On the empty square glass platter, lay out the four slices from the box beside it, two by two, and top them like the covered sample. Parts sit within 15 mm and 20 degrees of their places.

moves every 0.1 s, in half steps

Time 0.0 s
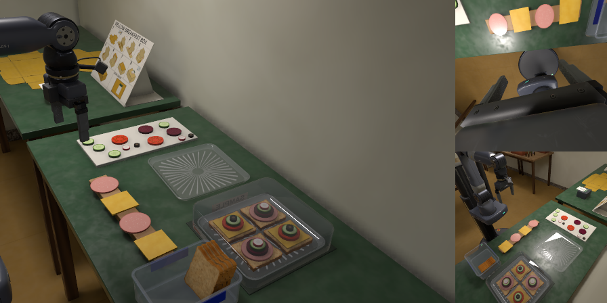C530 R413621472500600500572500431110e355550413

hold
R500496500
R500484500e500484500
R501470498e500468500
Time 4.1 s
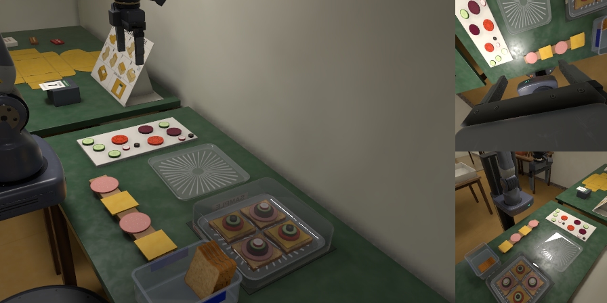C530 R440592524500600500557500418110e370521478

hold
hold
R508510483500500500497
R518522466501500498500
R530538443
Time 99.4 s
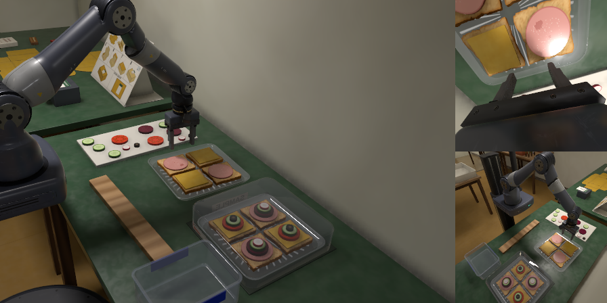C530 R469686575500600499416499446069e427567533

R469498599
R468496601
R468496596
R471496593
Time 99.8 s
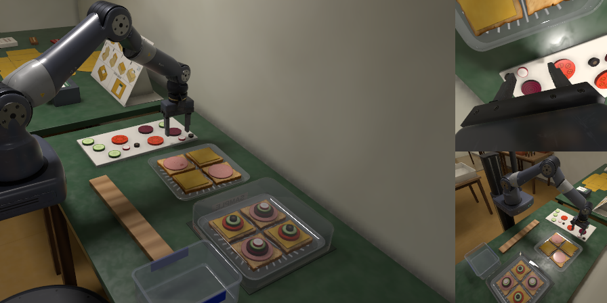C530 R462685597500600499416499446069e422575544

R474496578
R481496556
R489498532
R496498515
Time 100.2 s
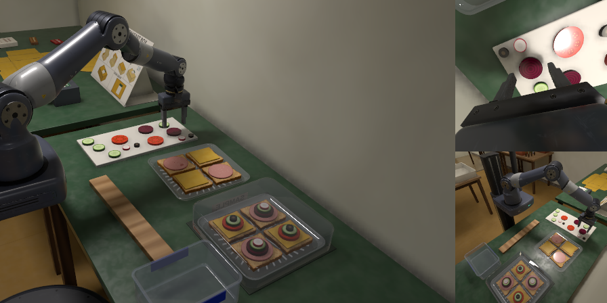C530 R458685610500600499416499446069e419583550

hold
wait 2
R500498497
R500500497
R500516497
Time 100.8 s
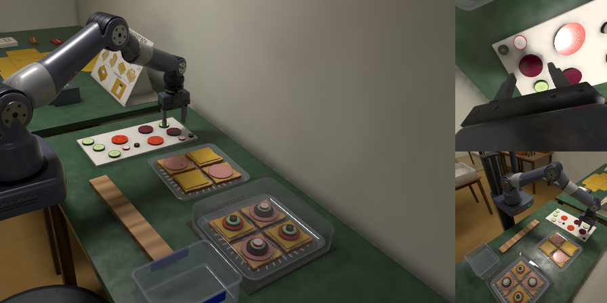C530 R458685611500600499416499446069e419583550

R500532497
R500538497
R500532497
R500520497
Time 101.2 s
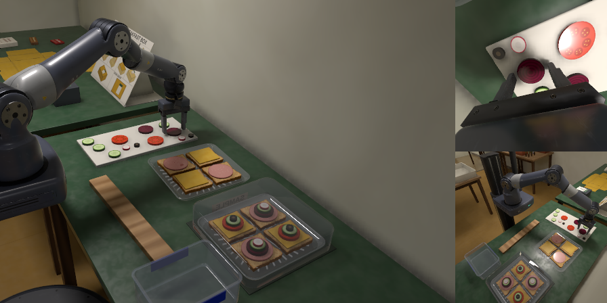C530 R458693611500600499416499446069e420588551

hold
hold
R500498497501498498484
hold
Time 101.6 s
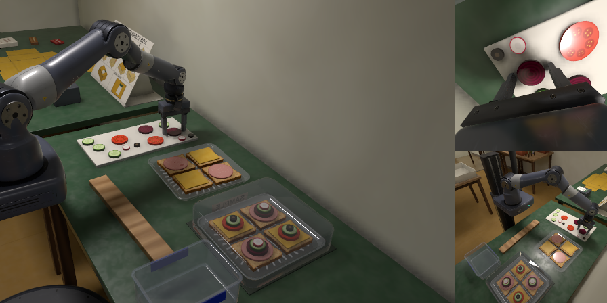C530 R458694611500600500416500446067e420589551

hold
hold
hold
hold
R500496497
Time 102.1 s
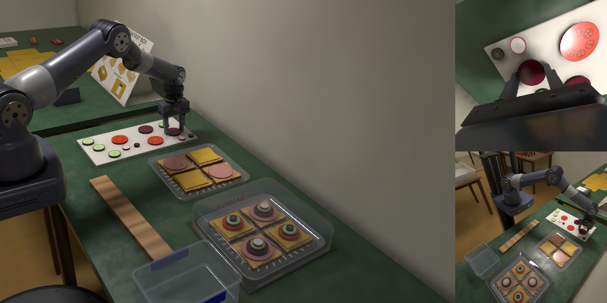C530 R458694611500600500416500445053e420588551

R500482497
R500468497
R498466499
R500472497
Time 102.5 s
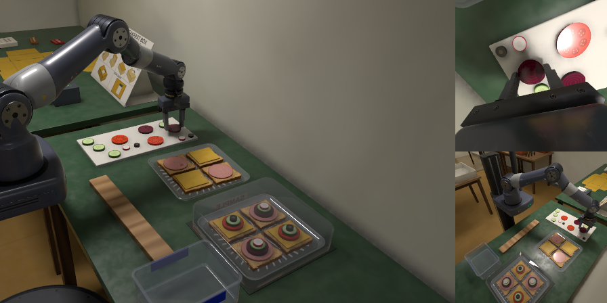C530 R458688611500600500416500445053e419585551

R500482497
R500492497
hold
hold
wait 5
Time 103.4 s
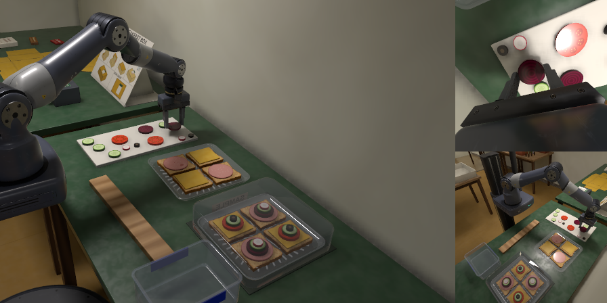C530 R458687611500600500416500445053e419584550

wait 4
R512498481
R526498462
R544496438
R557496420
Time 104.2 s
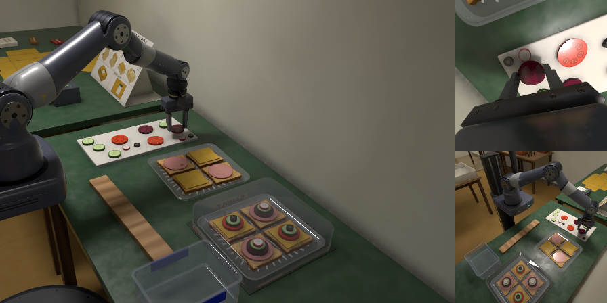C530 R463687604500600500416500445053e422581547

R562496409
R565494409
R564496408
R565496409
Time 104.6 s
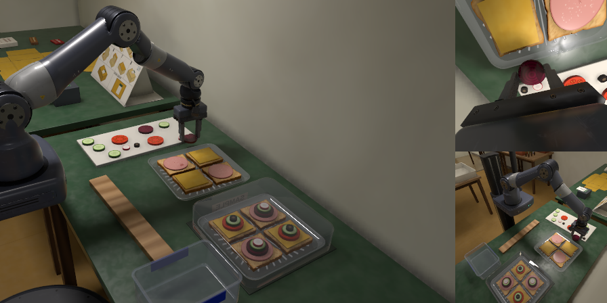C530 R477686585500600500416500445053e430575536

R565496409
R564496410
R564496408500502500500
R561498411
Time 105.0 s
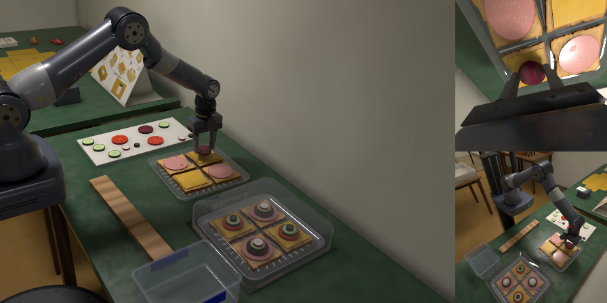C530 R491686565500600500416500446053e438574526

R562498414500500500500
R557500420
R544506438
R529514457
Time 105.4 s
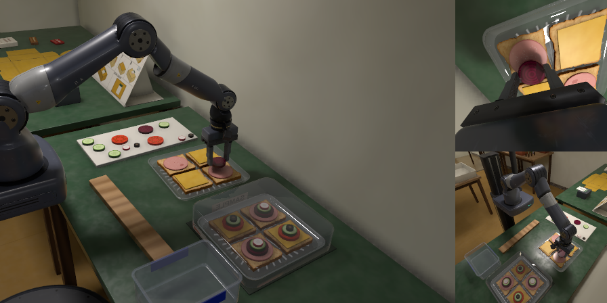C530 R503686548500600500416500446053e445575516

R515522476
R506524489500500500515
R500514497
R498504499
